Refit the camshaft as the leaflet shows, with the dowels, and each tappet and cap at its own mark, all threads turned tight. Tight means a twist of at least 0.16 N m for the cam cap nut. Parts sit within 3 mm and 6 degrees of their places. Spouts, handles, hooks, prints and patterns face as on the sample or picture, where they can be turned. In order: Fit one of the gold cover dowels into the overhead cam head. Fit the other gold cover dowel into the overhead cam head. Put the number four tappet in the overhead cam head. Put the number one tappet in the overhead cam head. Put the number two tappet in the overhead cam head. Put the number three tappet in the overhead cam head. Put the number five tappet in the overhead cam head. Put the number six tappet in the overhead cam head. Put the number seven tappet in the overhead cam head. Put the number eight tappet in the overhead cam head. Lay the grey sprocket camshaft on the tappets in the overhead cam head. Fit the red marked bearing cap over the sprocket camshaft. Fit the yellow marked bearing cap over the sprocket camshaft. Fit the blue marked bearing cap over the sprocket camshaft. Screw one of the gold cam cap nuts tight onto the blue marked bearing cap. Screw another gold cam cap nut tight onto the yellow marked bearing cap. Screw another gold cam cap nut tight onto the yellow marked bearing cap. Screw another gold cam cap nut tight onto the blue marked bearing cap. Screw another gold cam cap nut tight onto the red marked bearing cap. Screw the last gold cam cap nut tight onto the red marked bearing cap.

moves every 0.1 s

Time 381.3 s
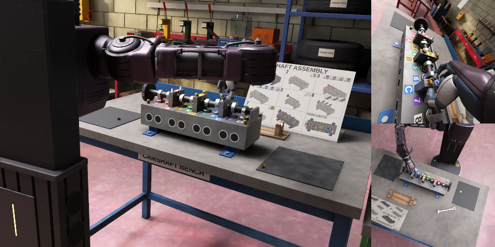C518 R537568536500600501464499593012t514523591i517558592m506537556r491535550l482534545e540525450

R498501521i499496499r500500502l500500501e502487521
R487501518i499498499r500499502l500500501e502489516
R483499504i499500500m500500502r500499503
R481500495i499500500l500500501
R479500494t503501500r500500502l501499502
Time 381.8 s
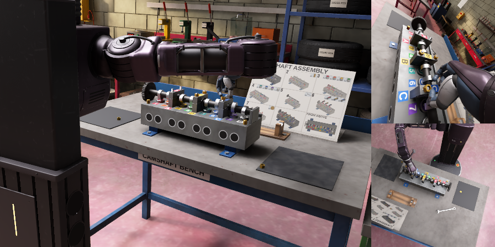C518 R535568541500600500465500594010t508523590i515555592m506537561r492534554l481534547e541522454

R484500487t508501500l501499502
R493500477
R501500480
R511499495t507501499
R518501504t501500500l500500501
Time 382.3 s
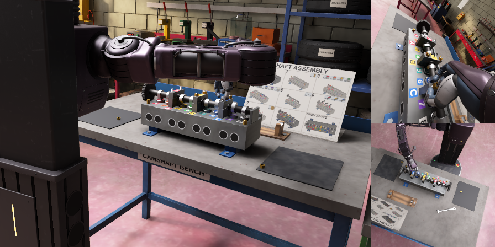C518 R534568535500600500464500593010t516524590i515555592m506537562r492534555l482533549e540525448

R520501504t499500500
R514501511i499498499
R499501521t498500500i499497499
R487499518
R482499504
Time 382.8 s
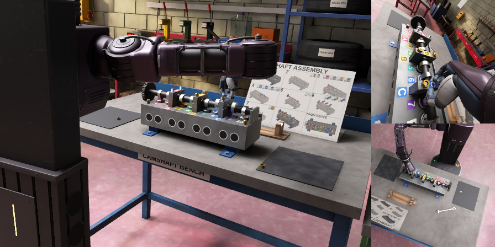C518 R538569541500600500464500593010t515524590i514555592m506537562r492534555l482533550e541523455

R481499495
R479500495
R484500488t508501500
R493500477
R501501479t517502500
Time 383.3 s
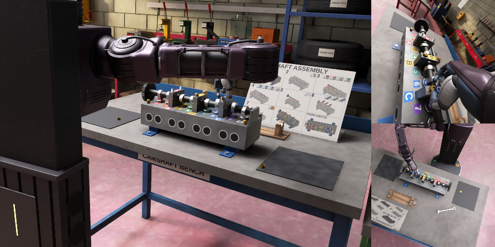C518 R532569537500600500464500593011t510523591i514555591m506537562r492534555l482533550e540525450

R511499494
R518501504t501500500m500500501
R521501505t497500500
R514501511i500498499
R499501521i501497499
